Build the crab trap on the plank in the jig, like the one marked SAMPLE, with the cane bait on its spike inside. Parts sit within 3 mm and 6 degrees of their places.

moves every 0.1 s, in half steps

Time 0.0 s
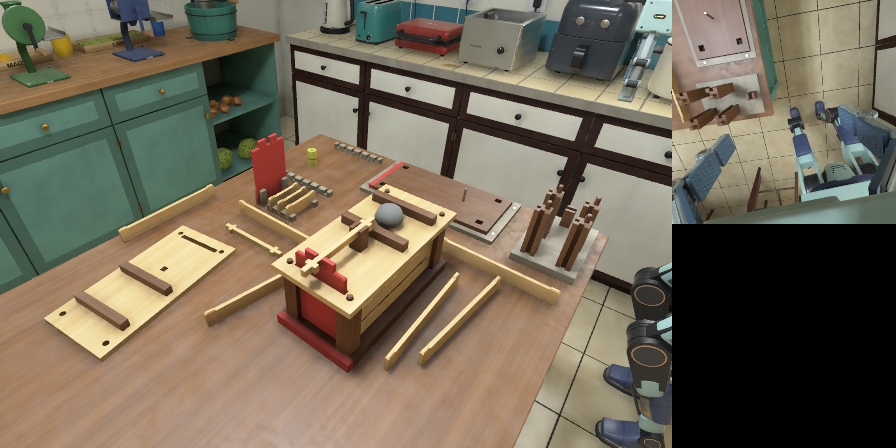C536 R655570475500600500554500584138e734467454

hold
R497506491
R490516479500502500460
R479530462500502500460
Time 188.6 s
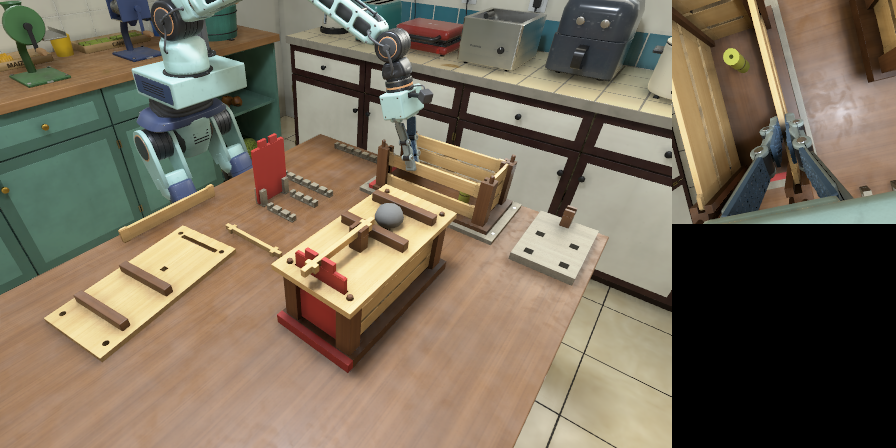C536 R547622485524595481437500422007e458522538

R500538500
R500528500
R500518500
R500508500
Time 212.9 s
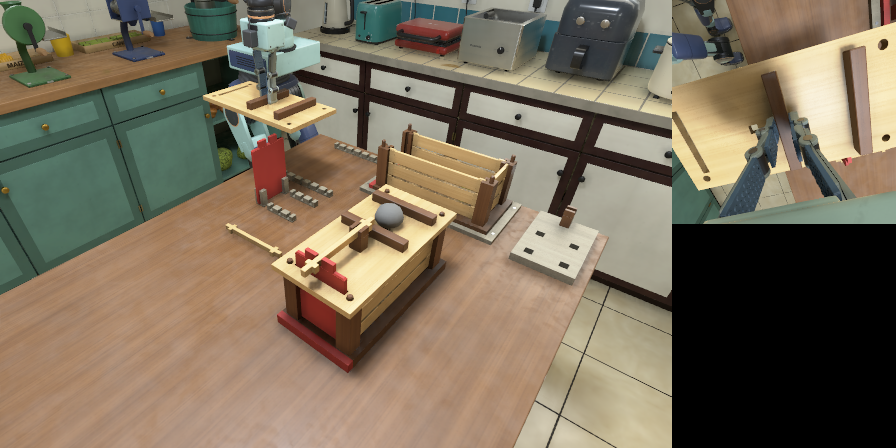C536 R453591523500600499577500437017e435480599

hold
hold
B500502500
B501506500
B502511500
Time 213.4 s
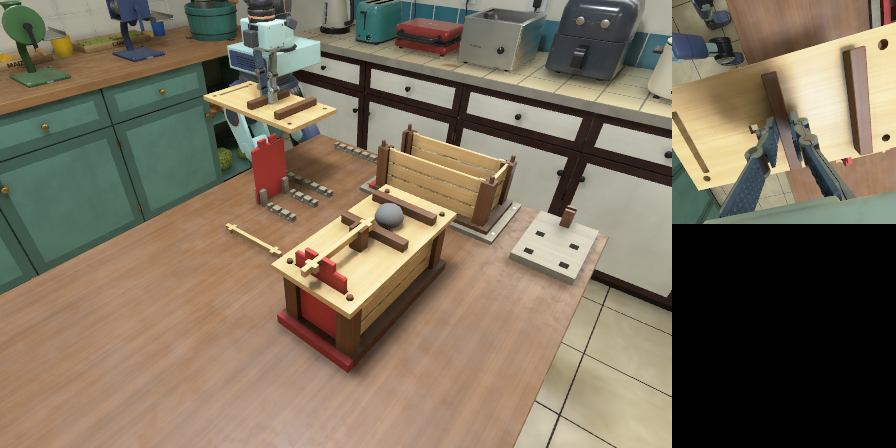C536 R453591524500600500577500437017e436480600

B503517500
B504522500
B505527500
B505530500
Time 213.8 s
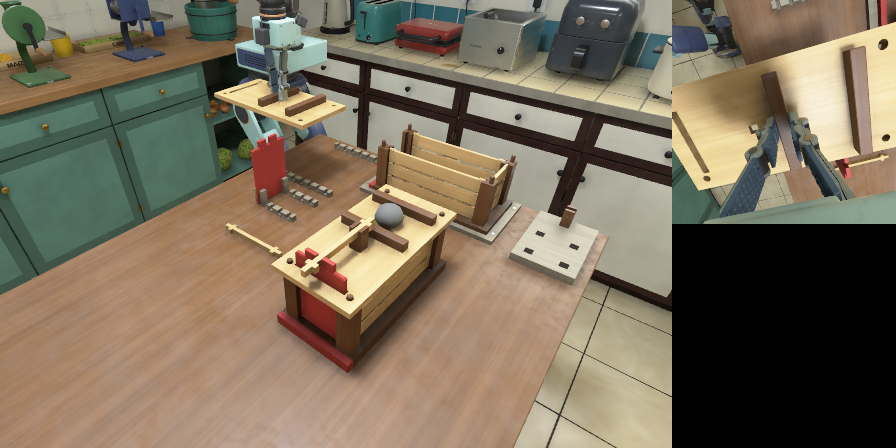C536 R460591530500600499577500437017e443480606

B505533500
B506534500
B506535499
B506535499
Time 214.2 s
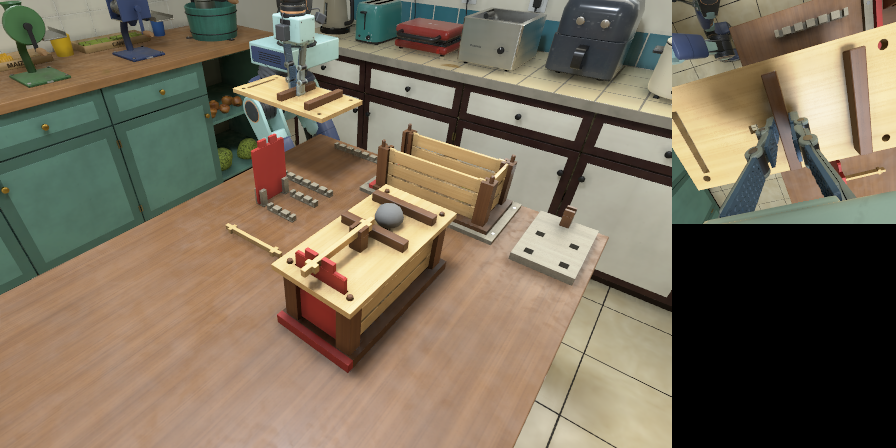C536 R472591540500600499577500437017e454480616

B506535500
B506533500
B505530500
B505527500
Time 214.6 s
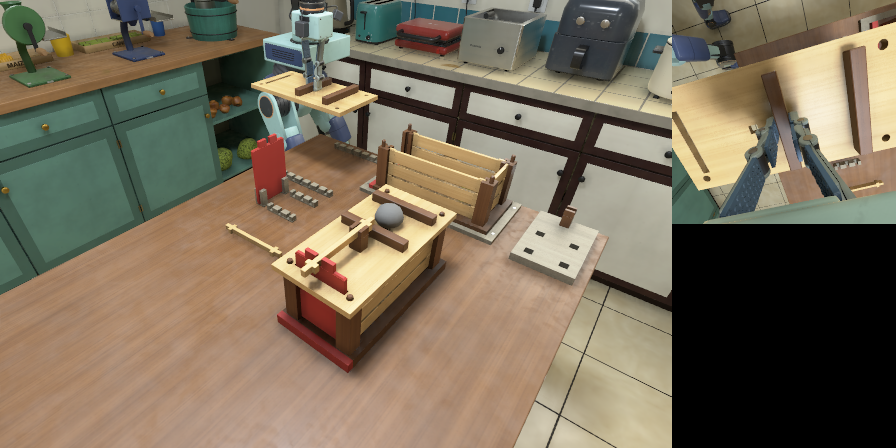C536 R483591550499600499577500437017e465480626

B504522500
B503518500
B502512500
B501506500
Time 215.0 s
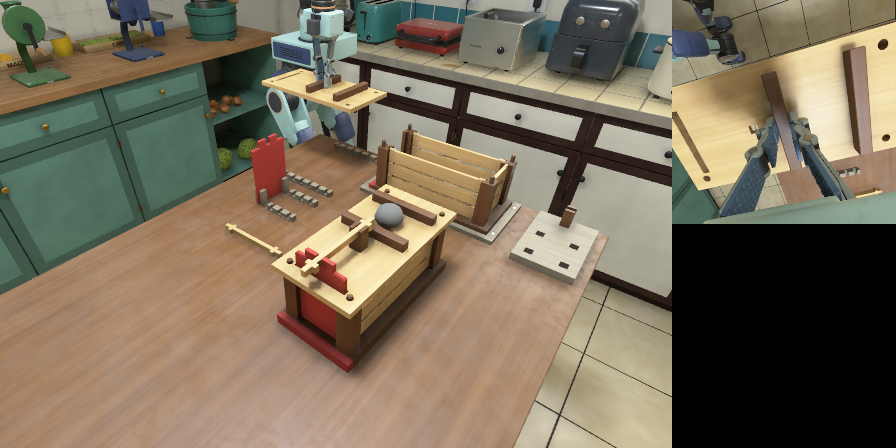C536 R489591555499600499577500437017e472480631

B502502500
B508501500
B518502500
B529504500
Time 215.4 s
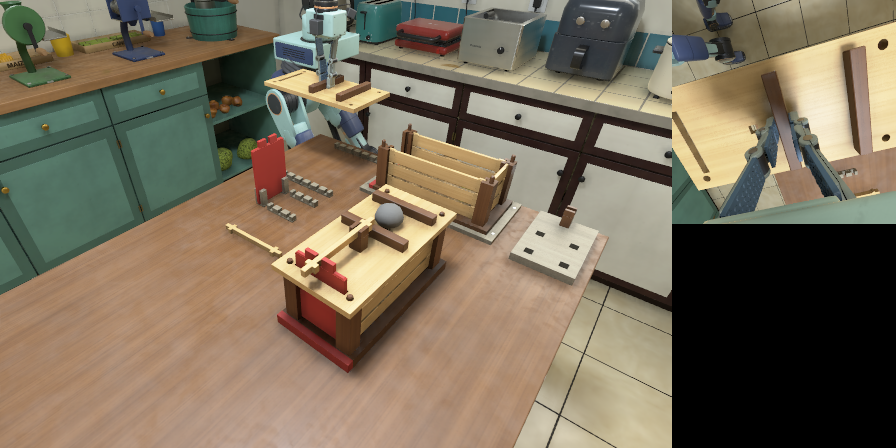C536 R492591553500600499577500437017e475480629

B538505500
B546505500
B552506500
B559507501
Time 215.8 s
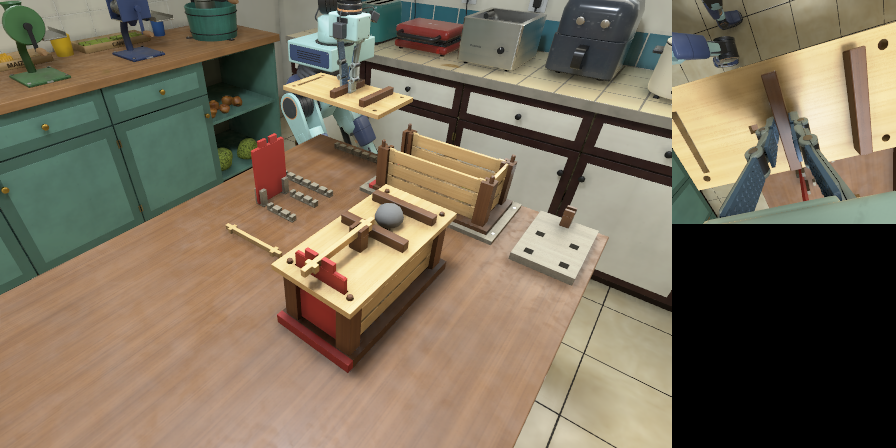C536 R508591543500600499577500437017e491480619

B563507501
B566507500
B567508500
B567508500
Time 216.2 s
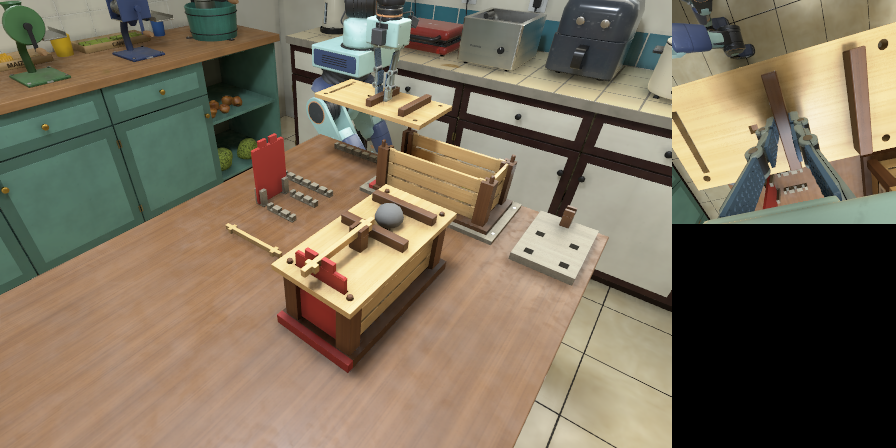C536 R533591528500600499577500437017e516480604

B565507500
B561507500
B556507501
B550506501
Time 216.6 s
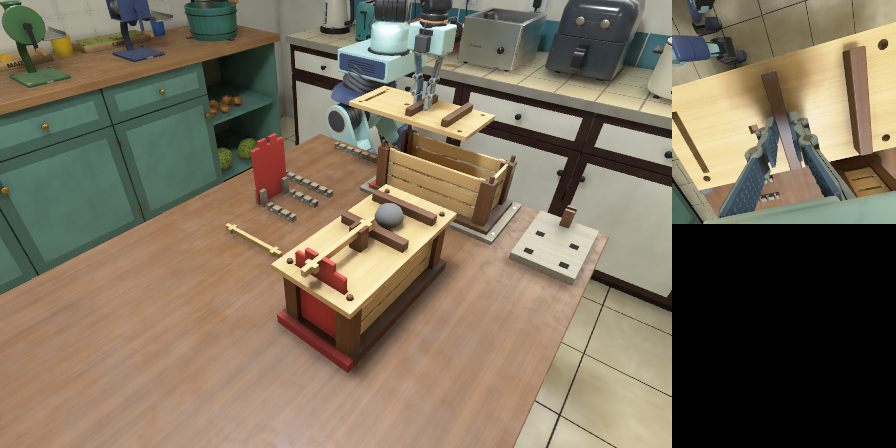C536 R556591513499600500578500437017e539480589

B543505500
B535504500
B525502500
B514501500
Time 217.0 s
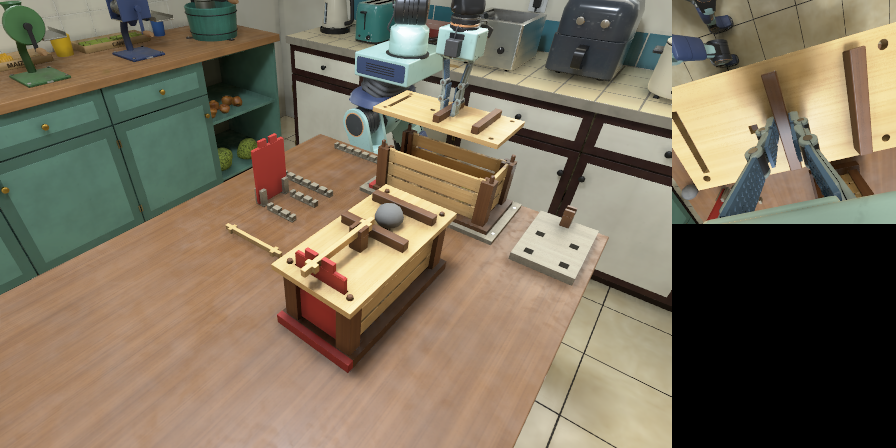C536 R570592504499600500578500437017e552480581

B505501500
hold
hold
hold
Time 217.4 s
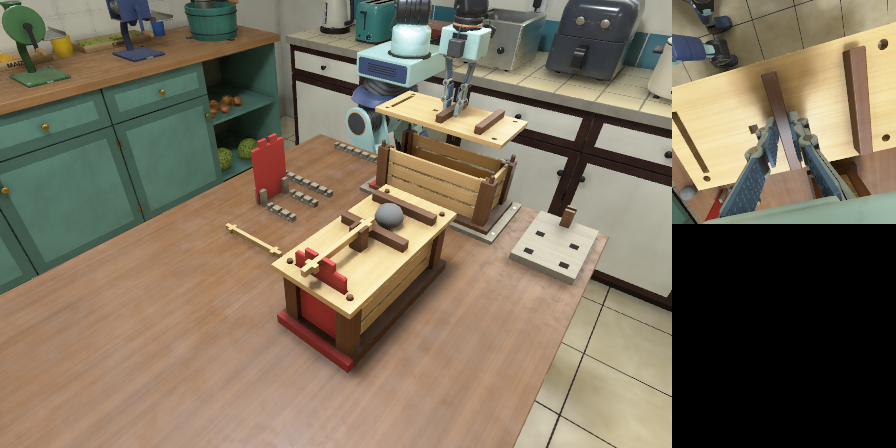C536 R571591504500600499578500437017e553480580

hold
hold
R500500500
R503508497
R507518493
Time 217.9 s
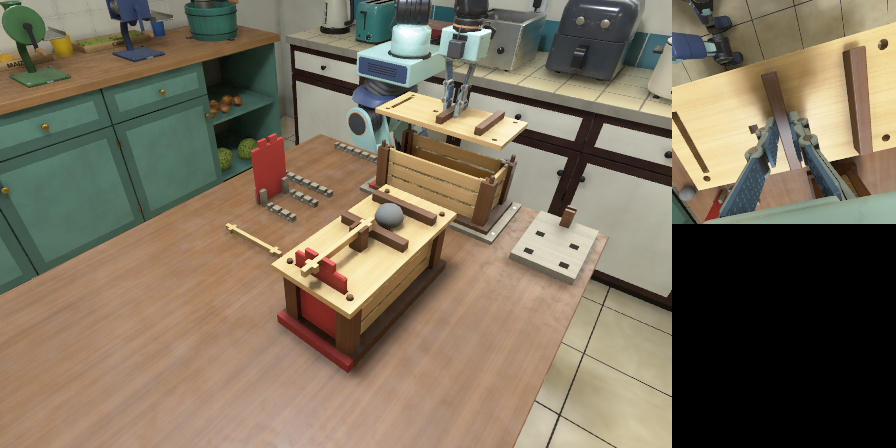C536 R571592504500600499578500437017e553481579

R510524490
R510524493501498499500
R509520494
R506514494
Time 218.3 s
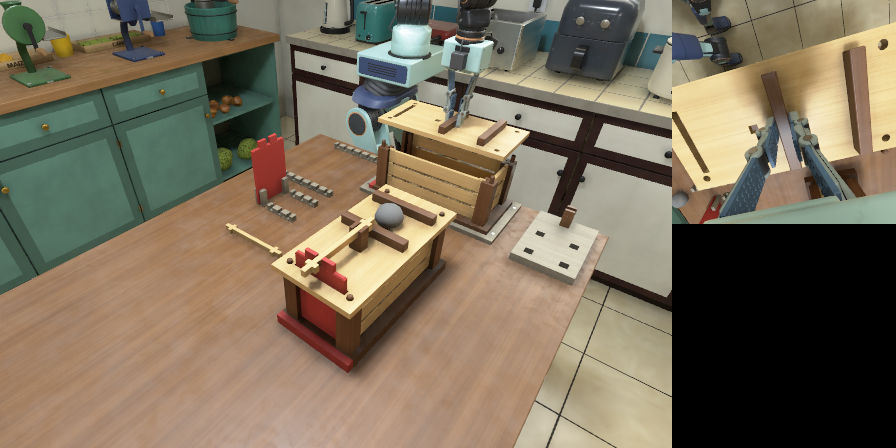C536 R573598502500600500578500438017e554484575

R503508497
hold
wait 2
R500496500
hold
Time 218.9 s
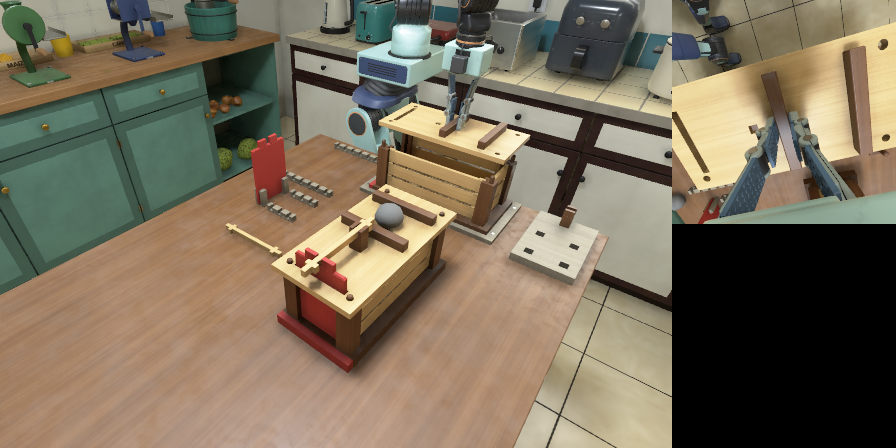C536 R574599501500600500578500438017e554484574

hold
R500496500
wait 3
R493496487
R490496473
